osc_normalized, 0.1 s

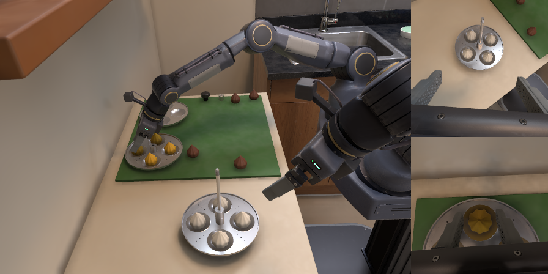R 775 -48 55, 56 2 -83, 4 -100 0, 47. L 382 370 283, 44 -37 -82, -64 -77 0, 110. Base. Camera 496 783 659, 5 -81 -58, -100 -2 -6

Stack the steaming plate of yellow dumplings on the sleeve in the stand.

[-0.041, 0.000, 0.080, 0.000, 0.000, 0.050, 0.37, 0.000, 0.000, 0.000, 0.000, 0.000, 0.000, -1.00, 0.000, 0.000, 0.000]
